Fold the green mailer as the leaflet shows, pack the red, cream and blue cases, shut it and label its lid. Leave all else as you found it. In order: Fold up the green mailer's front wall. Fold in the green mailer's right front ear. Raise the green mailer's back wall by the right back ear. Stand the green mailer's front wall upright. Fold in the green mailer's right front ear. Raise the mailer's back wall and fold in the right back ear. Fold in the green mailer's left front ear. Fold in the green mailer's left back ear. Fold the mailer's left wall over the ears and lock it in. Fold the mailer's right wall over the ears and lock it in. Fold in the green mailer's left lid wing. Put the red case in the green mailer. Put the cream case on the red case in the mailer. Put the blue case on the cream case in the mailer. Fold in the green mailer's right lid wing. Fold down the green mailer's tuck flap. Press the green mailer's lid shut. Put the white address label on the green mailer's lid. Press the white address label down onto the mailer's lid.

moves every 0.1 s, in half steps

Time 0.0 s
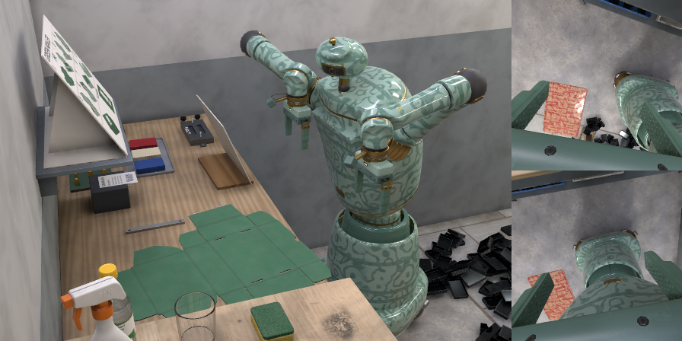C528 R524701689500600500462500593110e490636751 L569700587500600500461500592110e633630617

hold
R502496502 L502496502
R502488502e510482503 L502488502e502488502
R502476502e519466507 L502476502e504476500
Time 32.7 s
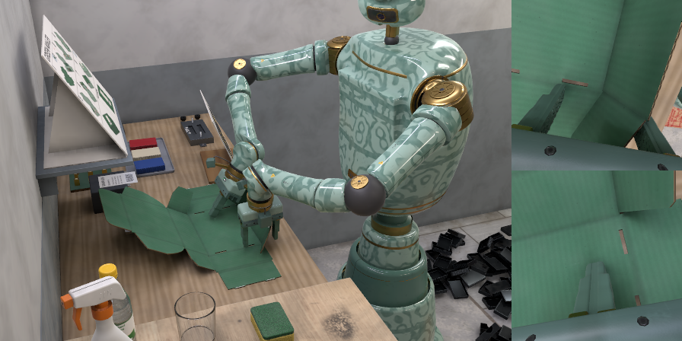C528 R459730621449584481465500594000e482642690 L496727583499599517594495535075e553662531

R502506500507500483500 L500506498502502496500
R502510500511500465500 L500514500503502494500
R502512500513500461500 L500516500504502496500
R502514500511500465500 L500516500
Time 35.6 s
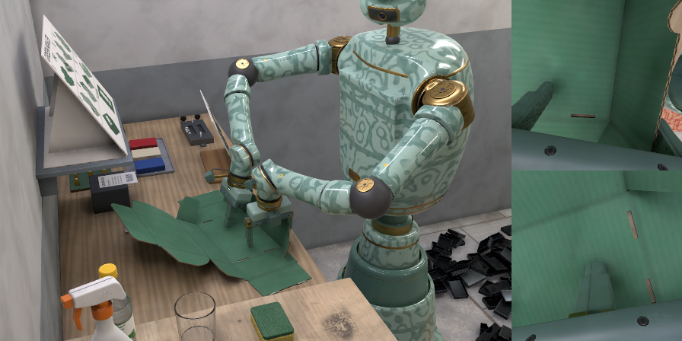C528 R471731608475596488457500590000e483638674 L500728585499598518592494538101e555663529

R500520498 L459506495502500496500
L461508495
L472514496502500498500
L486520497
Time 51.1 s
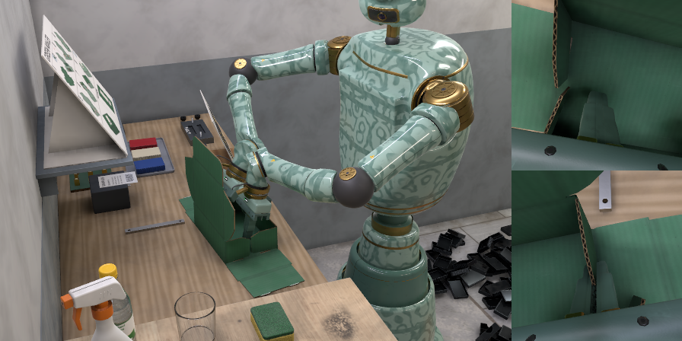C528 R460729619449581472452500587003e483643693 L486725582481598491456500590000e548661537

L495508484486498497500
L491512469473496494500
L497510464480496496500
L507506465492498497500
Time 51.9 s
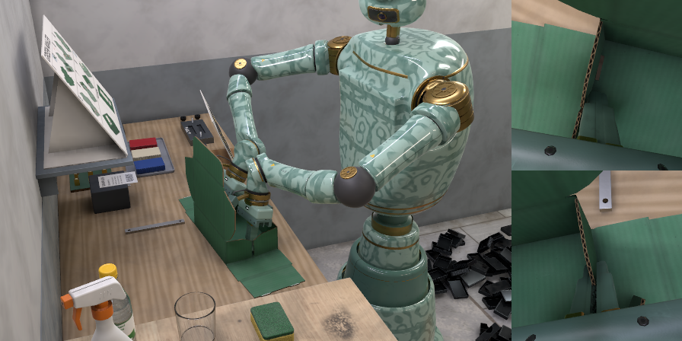C528 R460729619449581472452500587003e483643693 L488727572485596478454513588000e548660536

L498474504512502499500
L499446510524502496500
L502430506530502494500
L508430495527502492500
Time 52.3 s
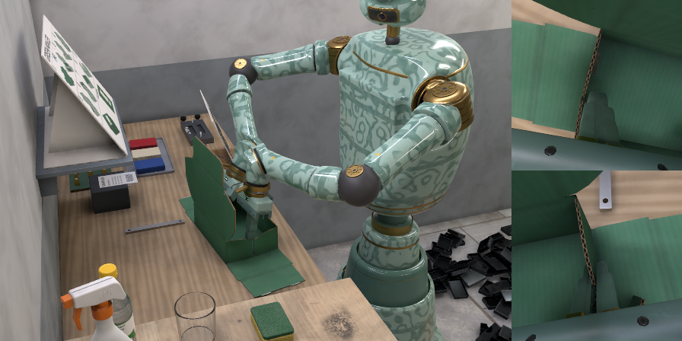C528 R460729619449581472451500587003e483643693 L488719573486598489455504589000e550656530

L506456496516500495500
L502486498506500498500
hold
hold
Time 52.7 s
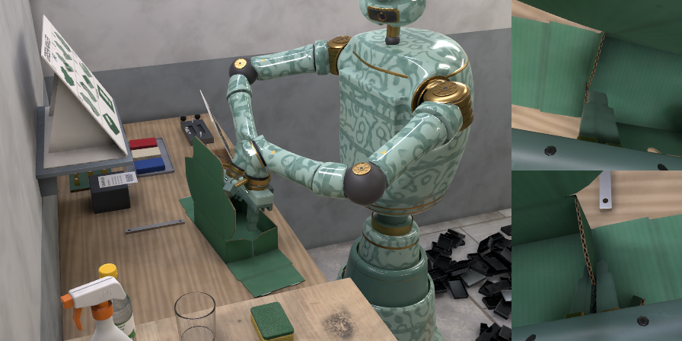C528 R460729619449581472451500587003e483643693 L490711572489599499456496589000e552653527

L517502464504500498500
L536504429505500494514
L543510412507498493500
L541518416507500493518
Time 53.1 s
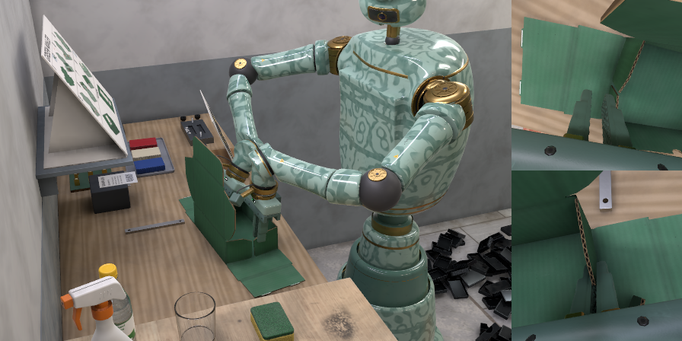C528 R460729619449581472451500587003e483643693 L495711562491600502455494589014e560653519

L536532425507500493500
L533546433506500496514
L529556441504500496500
L524558452502500496514
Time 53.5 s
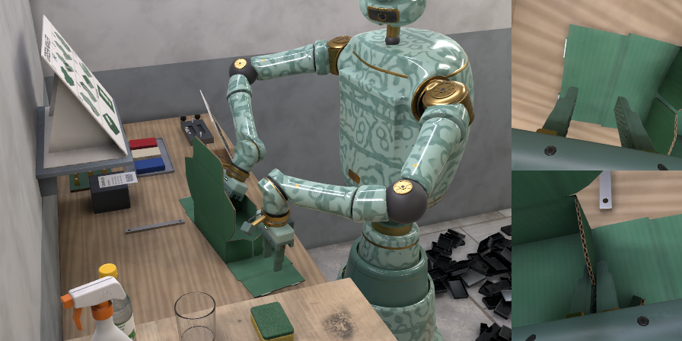C528 R460729619449581472451500587003e483643693 L503719547495600507455491589046e571657513

L514550471502500498500
L503540490
L500532498
L498526500
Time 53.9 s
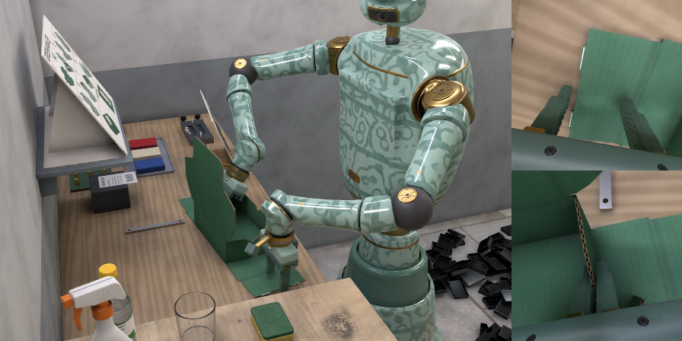C528 R460729619449581472451500587003e483643693 L506730541496600508455491589060e574661513

L498514502
hold
hold
L493508513
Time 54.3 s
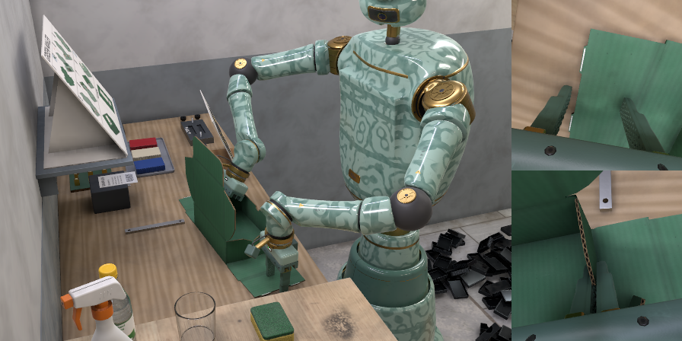C528 R460729619449581472451500587003e483643693 L506731541497600507455492589060e574661513

L490506521
L486504527
L488504523
L490504519
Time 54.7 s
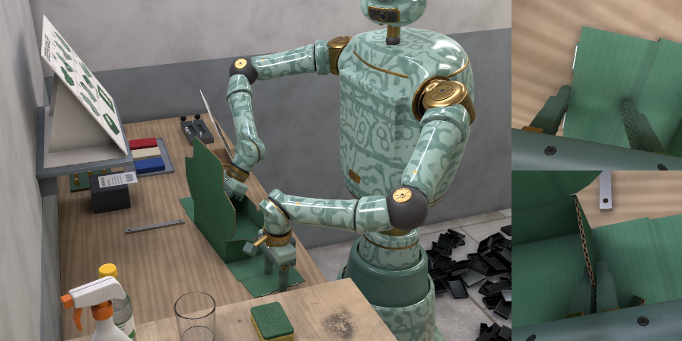C528 R460729619449581472451500587003e483643693 L505731543497600506454494589062e572661515

L490502519
L492498519
L492492519
L490482521508500503500
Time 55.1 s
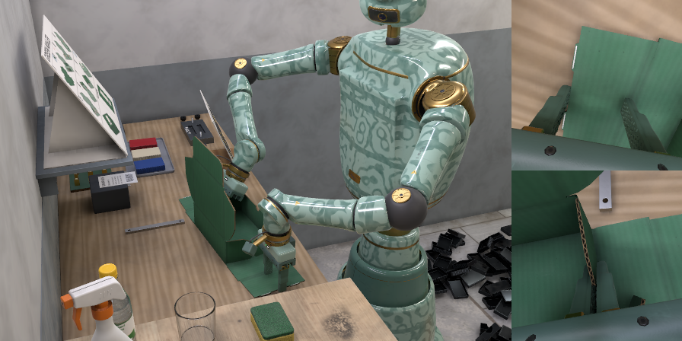C528 R460729619449581472451500587003e483642693 L505731544498600506454494589062e571661515

L490474521510500505500
L490468523513500507500
L488466525517500507500
L486466529515500507500
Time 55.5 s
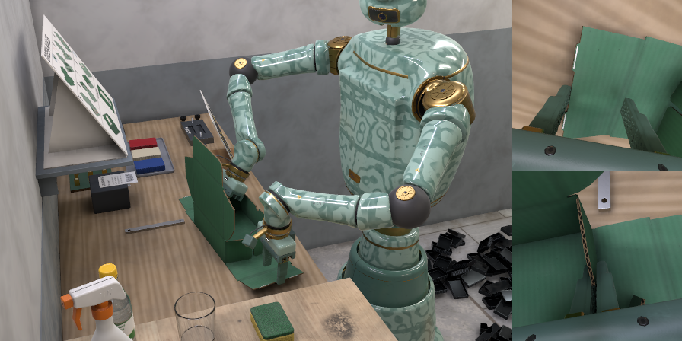C528 R460729620449581472452499587003e483642693 L504724545495599511454488588062e573659513

L487470531512500505500
L492484523
L500502502
L512528477498500500500
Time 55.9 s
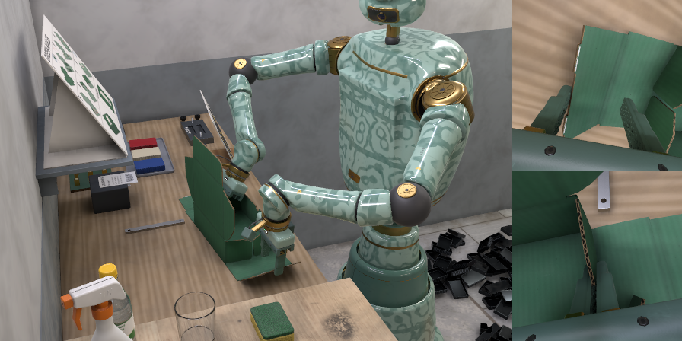C528 R460729620449581472452499588003e483642693 L503721547493599515455484588060e573658512

L517548464492500497500
L512552475492500495500
L503544492494500497500
L497526506496500498500
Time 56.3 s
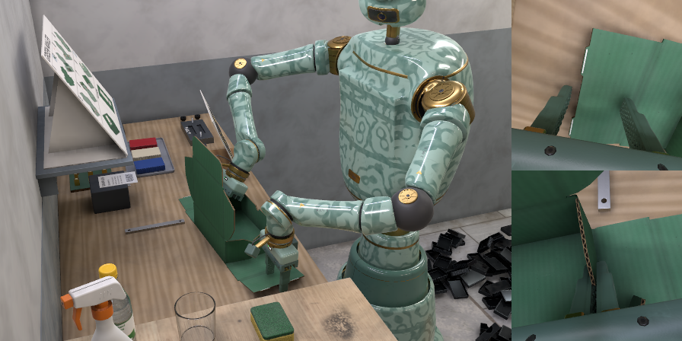C528 R460729620449581472452500588003e483642693 L505731542496599509455490589060e574661513

L493508513
L490506521
L488504525
L490498519
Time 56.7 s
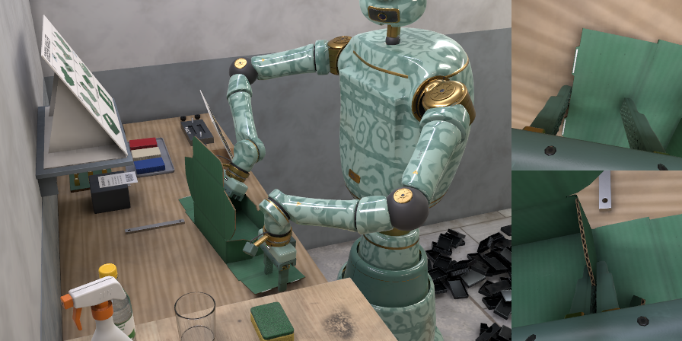C528 R460729620449581472451500587003e483642693 L505731544497600507454493589061e572661515

L493492513508500503500
L493478515515500507500
L491466517519502510500
L490456521525502512500
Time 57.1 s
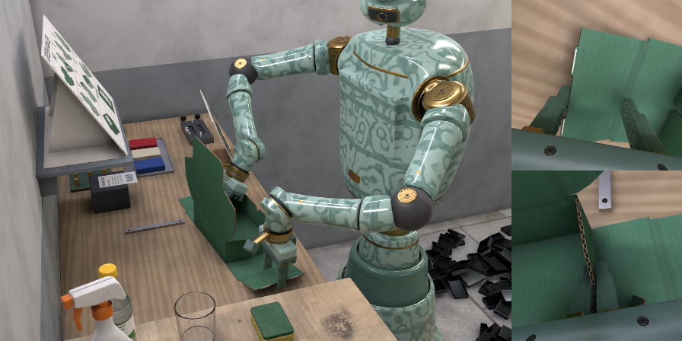C528 R460729620449581472451500587003e483642693 L504727545493599513455485588061e574660513

L486452527527500514500
L481458536
L479472540502500500500
L483492534485500491500
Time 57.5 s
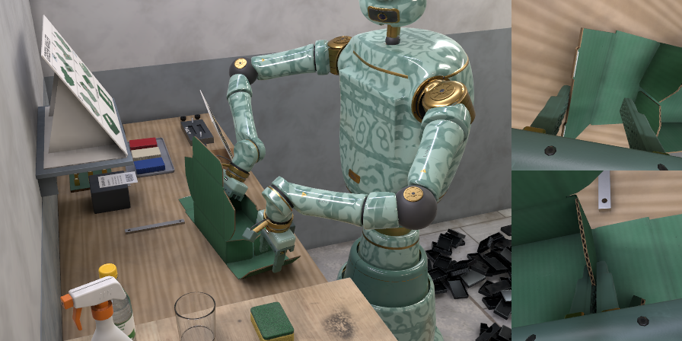C528 R460729620449581472451500587003e483642693 L501718551488597523456474586060e574659512

L490508521477500488480
L495516510477500488500
L498518502483500491460
L498512498490500495460
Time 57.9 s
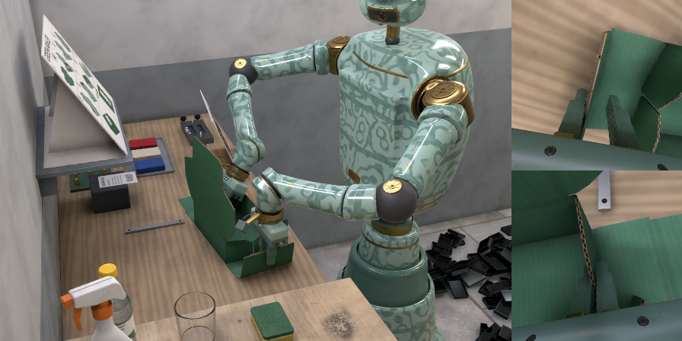C528 R460729620449581472452500587003e483642693 L500721553496600508455491589010e566657516

L500508498494500497500
hold
hold
hold
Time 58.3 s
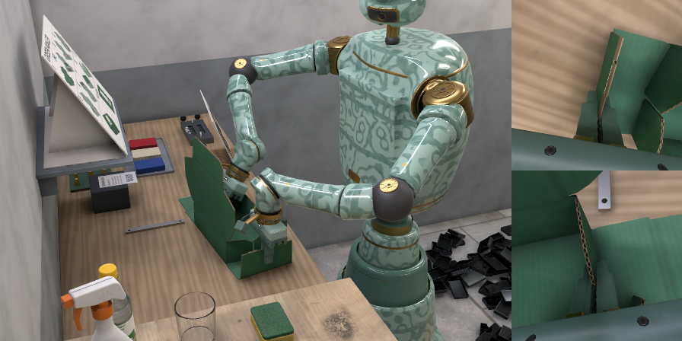C528 R460729620449581472452500587003e483642693 L500722553498600506454494589002e565658517

L498486502
L497470510
L491456517
L488452523
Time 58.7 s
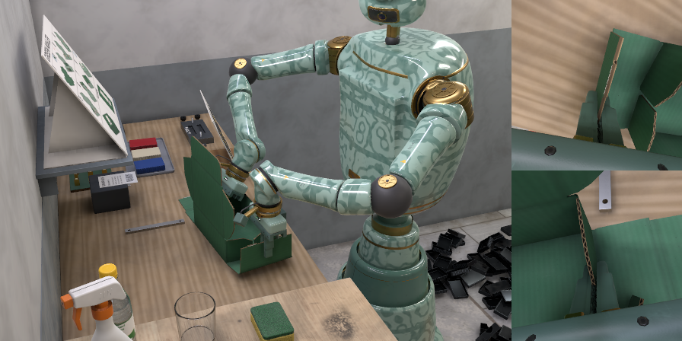C528 R460729619449581471451500587003e483643693 L500717554498600504454496589002e563654517

L483452532
L479458540
L478464544
L478470544502500502510
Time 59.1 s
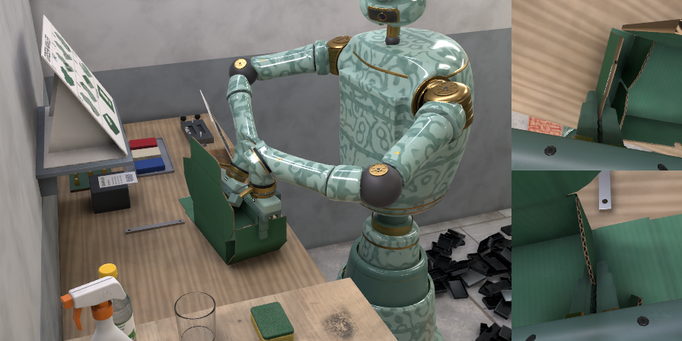C528 R460729619448581472452499588003e483643693 L496707561499600504454496589002e557649520

L484482529
hold
hold
hold
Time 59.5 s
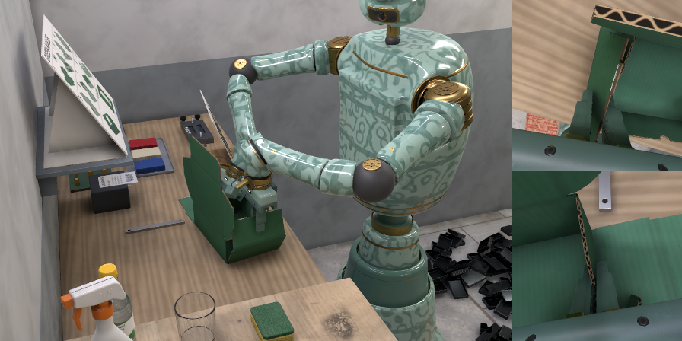C528 R460729619449581472452500588003e483643693 L494705564498600505454495589012e555648521

L498500502
hold
hold
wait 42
L496500504
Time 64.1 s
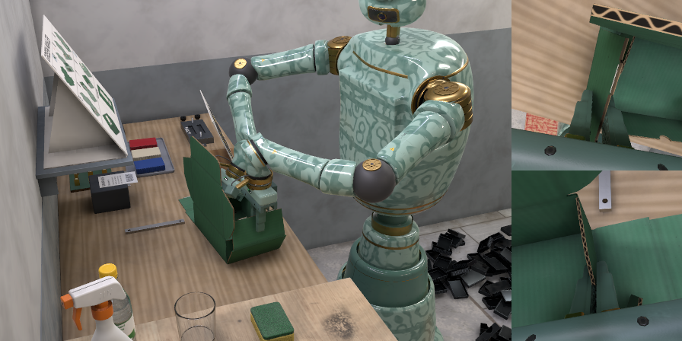C528 R460729619449581472452500588003e483643693 L494705565498600505454495589013e555648521

L488498519504500502500
L479494538510500505511
L476492546513500507500
L474492546513500507514
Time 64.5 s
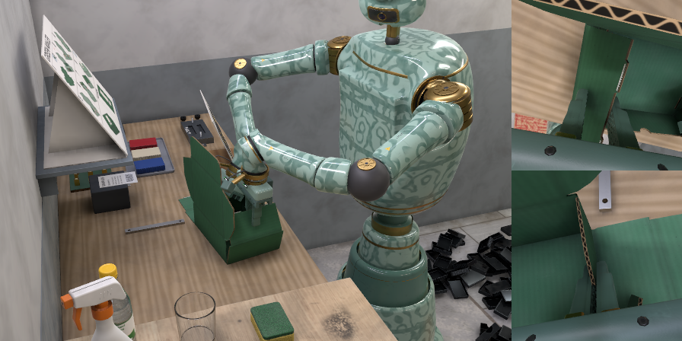C528 R460729619449581472452500588003e483643693 L490704572494599511455487588037e553649524

L476496546515500507500
L476500546521500510511
L477508542529500516500
L481516534534500517505
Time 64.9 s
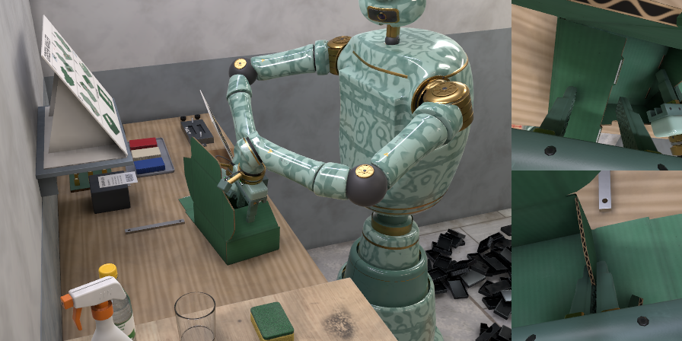C528 R460729619449581472452499588003e483642693 L486704581487596525456472585049e552654527

L491520517527500514500
L500522498515500509489
L505522486502500502500
L508518481494500495471
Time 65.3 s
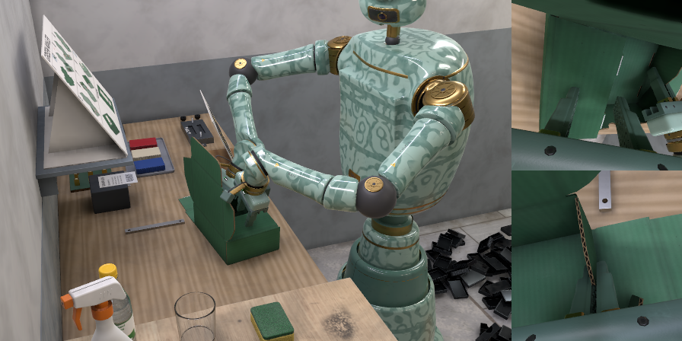C528 R460729619449581472452500588003e483642693 L485708581481591536458459581028e557660525

L507512485
hold
L500504498498500500500
L500504498496500498500
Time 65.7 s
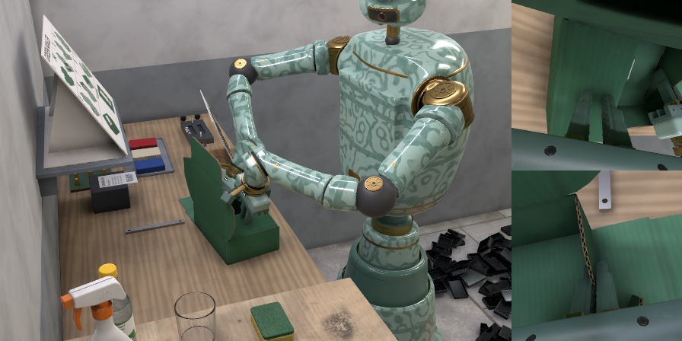C528 R460729619449581472452500588003e483643693 L486708580482592534458462582014e557659524

L502504498479500488500
L502504496462500479500
L502502496454500476500
L503500492454500478500
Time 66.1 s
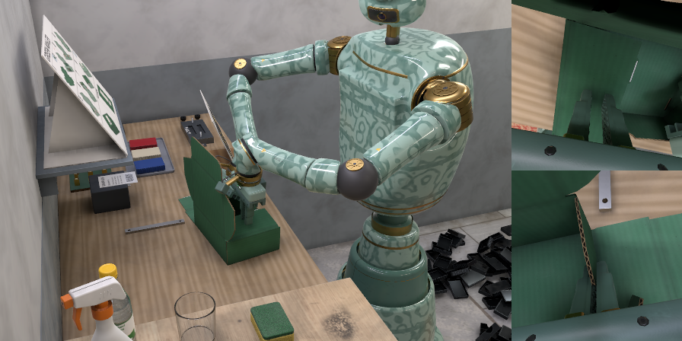C528 R460729619449581472452500588003e483643693 L487709579496600508454491589014e548652531

L507498481469500488500
L512498471488500499523
L515500465498500504500
L513502467500500504540
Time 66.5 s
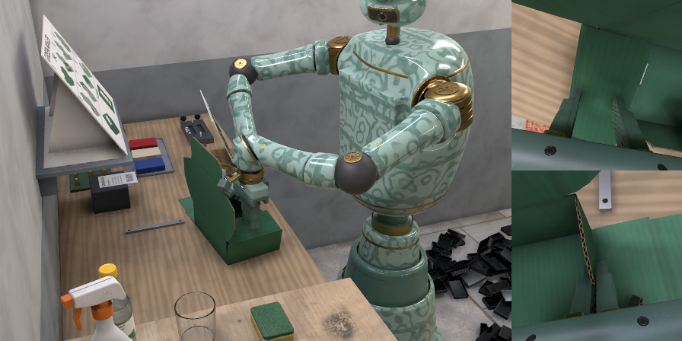C528 R460729619449581472452500588003e483642693 L490708573498600499454500589052e547649531

L508502481500500502535
L502502494
hold
hold
hold
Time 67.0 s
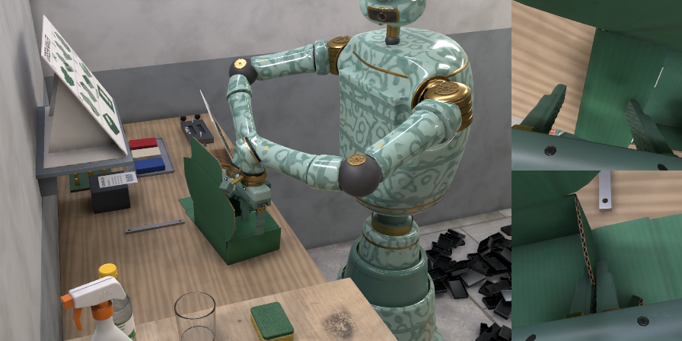C528 R460729619449581472452500588003e483642693 L490708572497600499454499589072e549649529

R502518500496498502490 L500520500513500513500
L500536502522500524500
L497534510514498525500
L490522521500498520473
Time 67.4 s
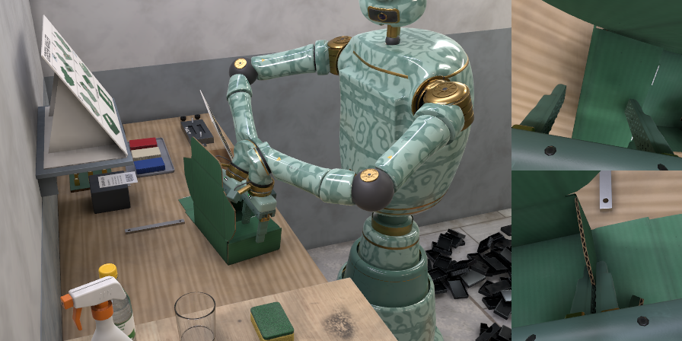C528 R460729619449581472451500587002e483642693 L490713573483598509455484588072e556656524

L490510519
hold
hold
R502518500496500502500 L498506502498500502500
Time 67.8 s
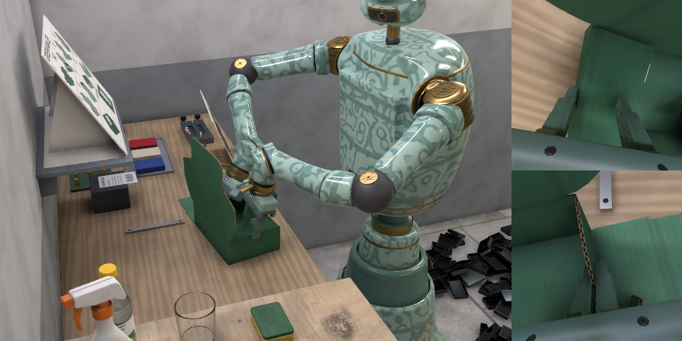C528 R460729619449581472451500587002e483642693 L489714575479598507455484588046e556657525

R502518500498500498500 L494518498485498507500
R502520500501500492500 L492530497471496514500e490518523
R504520500505500486500 L488536495467496519500
R504520500507498481500 L490540495471498518500
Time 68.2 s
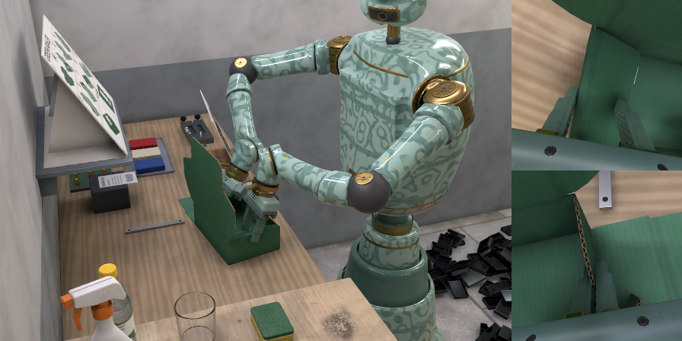C528 R460729619452583474452500588002e482641692 L488718575470595490454495589046e554659528

R502518500507498483500 L493542491480498520500
L497538486486498519490
L501532482491500515500
L503528482495500510486
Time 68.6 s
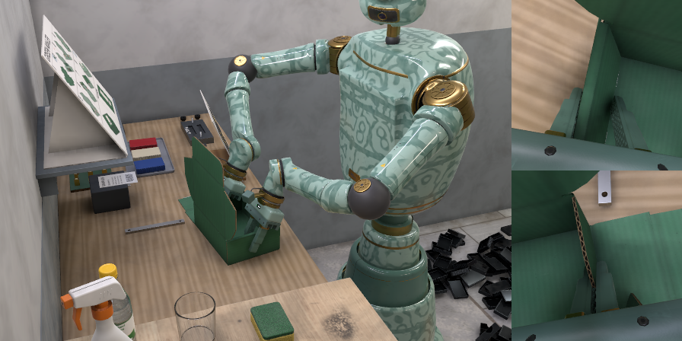C528 R460730620456586475452500587002e482640691 L488726572458588478454500589036e556665530

L503528488497500506500
L501534490496500500500
L503532488491500493500
L507524483485500487490
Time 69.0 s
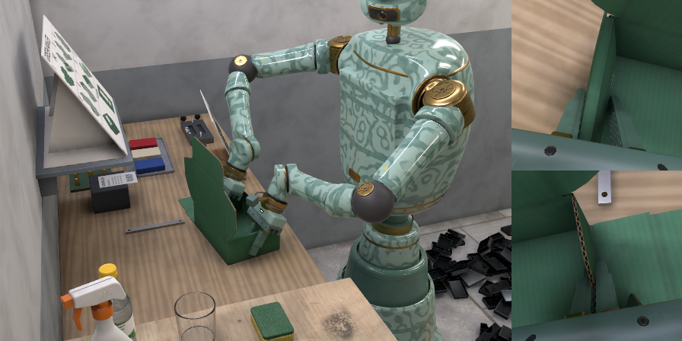C528 R460730620456586475451500587002e482640691 L488728572454586477454500589028e557666530

L508518479479500484500
L508516479477498484490
L508512479475498484500
L507510481475498484491
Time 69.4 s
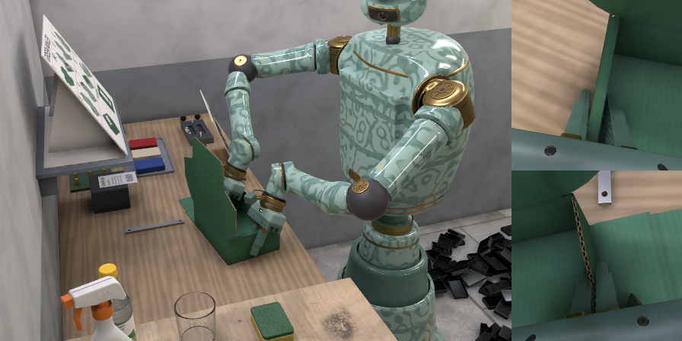C528 R460730620456586476451500587002e482640691 L489728569459586469455511588017e555666532

hold
L501512488487498491500
L501516488
L501520490489496493505
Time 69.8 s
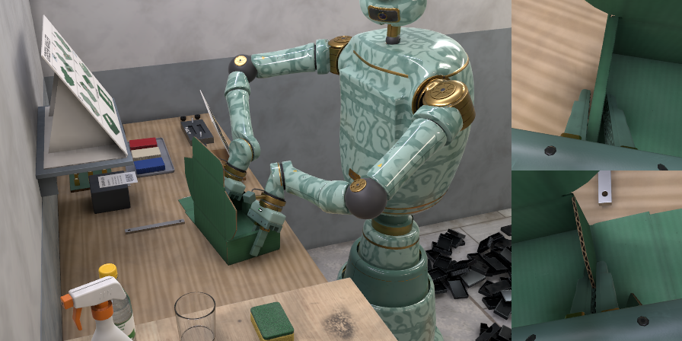C528 R460730619456586476451500587002e482640691 L489728569461585465456516588017e554666533

L501526490
L501530492494496495510
L496532498510498503506e508506495
L489522507523498514500e520506478
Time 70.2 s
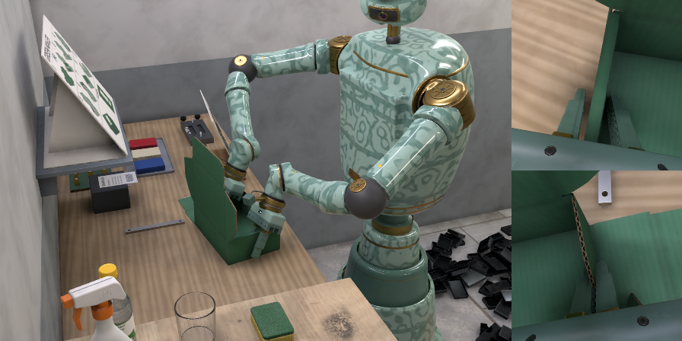C528 R460730619456587476451500587002e482640691 L489729569461587468455513588024e555666532

L490522503517498513500
hold
L496522494
hold
hold
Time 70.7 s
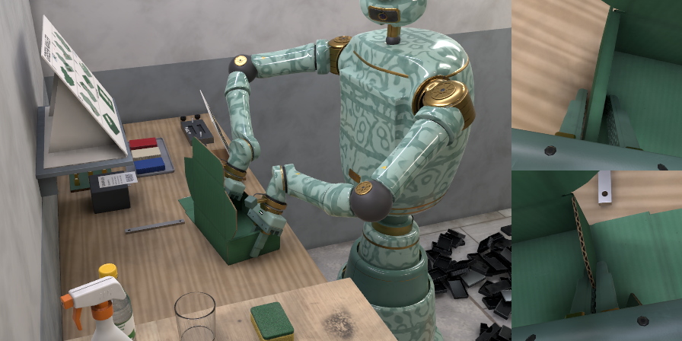C528 R460730619456587476451500587002e482640691 L489729571458587475454503589024e556666530

R500512500 L496514494500498504500
R500510500 L494506495500498506493
R500506498 L494500495500500506500
R503504494 L497494492502500506489
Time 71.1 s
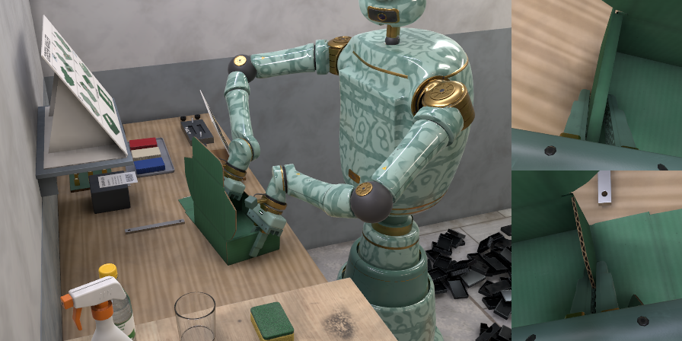C528 R460730620456587476451500587002e482640691 L488729571458588477454501589018e557666529

R514504475 L508494475
R528504452500498496500e500502454 L520498456
R535504441e501502444 L527498444
R537504439 L527500442498500502497
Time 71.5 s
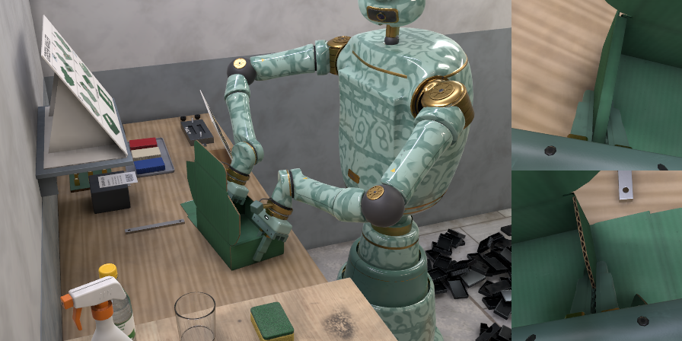C528 R464730612457587476452500588002e482640683 L492728562456587478454500589009e563664522

R535504441 L527500444498500502505
R537504441 L527498444
R537504441 L527498442e541480465
R535504439 L525498442
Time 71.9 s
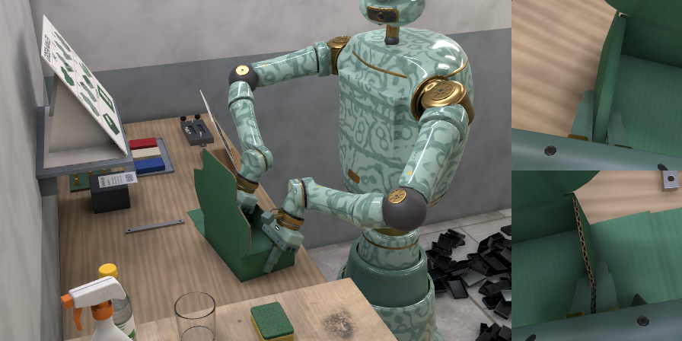C528 R470730600457587477452500588002e484642672 L499728550456587478454500589009e573661514

R533504439 L523498442
R535504439500498496500e518508444 L525500442
R535504439e520506444 L525500442
R533504443e520508450 L523498444
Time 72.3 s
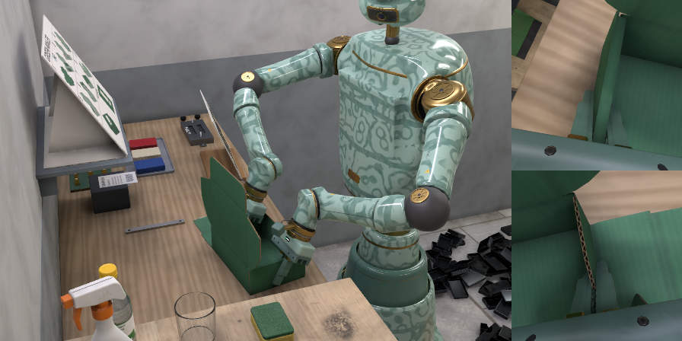C528 R475730589457587477452500588002e488644660 L504728539456587478454500589009e583658508

R523504464 L513498465
R513504485
hold
hold
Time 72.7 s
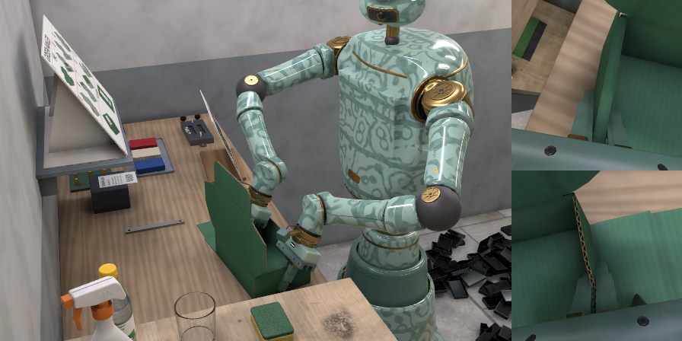C528 R478730583457587477452500588002e490644656 L507728533456587477454500589009e586656506

hold
R506504498500498496510
R506504498498498496506
hold
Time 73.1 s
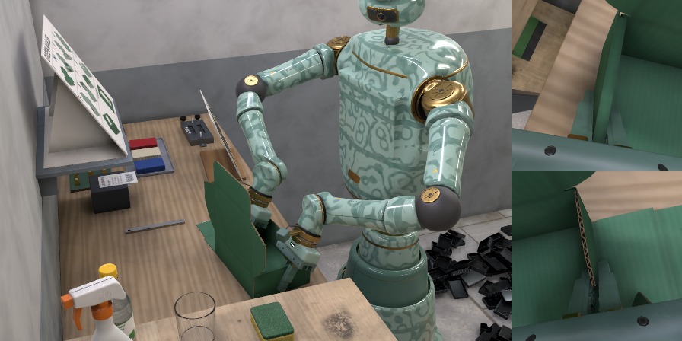C528 R478730582458587476452501588006e490645656 L506728533456587477454500589009e586656506

R502500500500498498500
R498500502500500500500 L500500500
R494496504498502502500 L500504500
R492494503500502496500 L500506502
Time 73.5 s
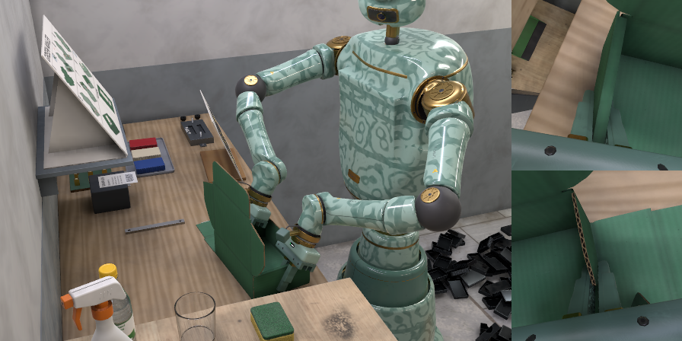C528 R478730583458587476452501588006e489645656 L506728533456587477454500589009e586656506

R496494494501502486500 L500506502
R503498486500500474509 L500508502
R512500477499496464500
R515498465497494464517
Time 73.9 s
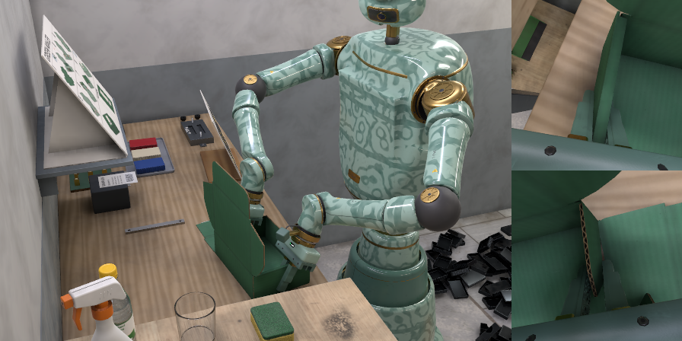C528 R479729579477594476453511588029e489645657 L506728533456587477454500589009e586657506

R516498453494494474500
R508500451493498487500
R498500456
R494500470
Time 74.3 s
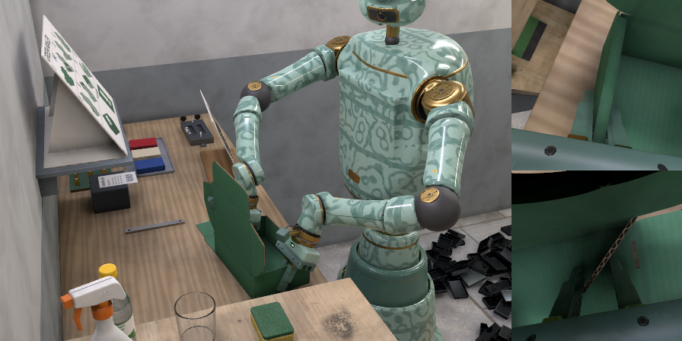C528 R480729569486595473453518586032e493648651 L506728533456587477454500589009e586657506

hold
hold
hold
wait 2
R498498500
